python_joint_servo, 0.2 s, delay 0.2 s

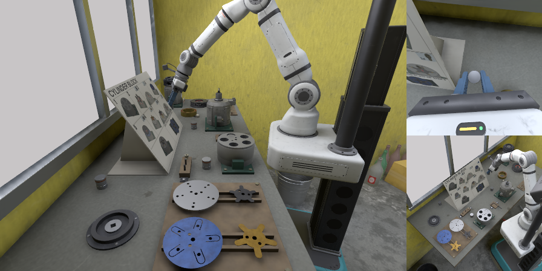R joints 5 26 106 32 28 120, 657 4 102, 40 22 -89, 50 -87 1, 27. Torso joints 435. Base. Camera 179 928 369, 29 -87 -40, -95 -31 -1
arm.servo_j([0.086, 0.456, 1.852, 0.552, 0.494, 2.089])
arm.gripper.move(0.027)
torso.move(0.435)
base.move(0.000, 0.000, 0.000)

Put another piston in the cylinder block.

arm.servo_j([0.026, 0.183, 2.128, 0.576, 0.500, 2.031])
arm.gripper.move(0.018)
